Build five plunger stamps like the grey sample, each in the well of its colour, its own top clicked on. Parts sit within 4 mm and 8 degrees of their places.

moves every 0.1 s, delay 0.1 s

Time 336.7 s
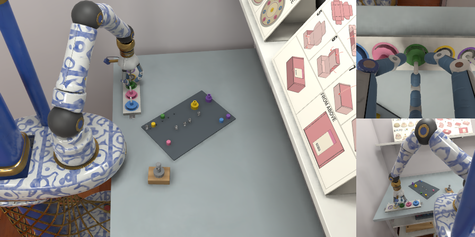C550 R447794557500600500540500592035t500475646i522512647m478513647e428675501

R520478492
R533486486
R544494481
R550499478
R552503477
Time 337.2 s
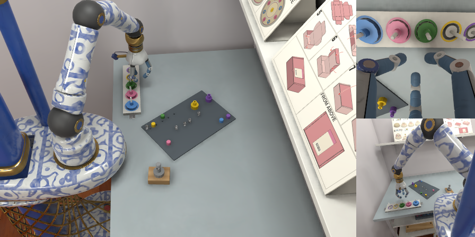C550 R460784551500600500540500592035t500475646i522512647m478513647e433670494

R552505476
R552506476
R552506477
R552506477
R551506477e524512495
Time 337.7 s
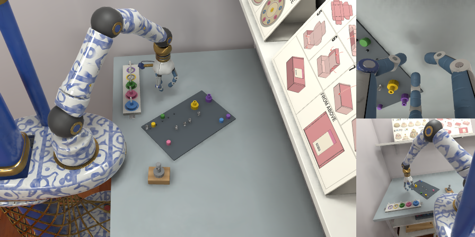C550 R487787539499600500540500592035t500475646i522512647m478513647e447674490

R550506477
R546506479
R540506483
R529506487
R518505492
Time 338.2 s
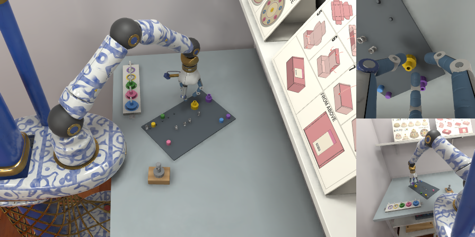C550 R513790528499600500540501592035t500475646i522512647m478513647e461682487

R509504495
R504501498
hold
R500500500
hold
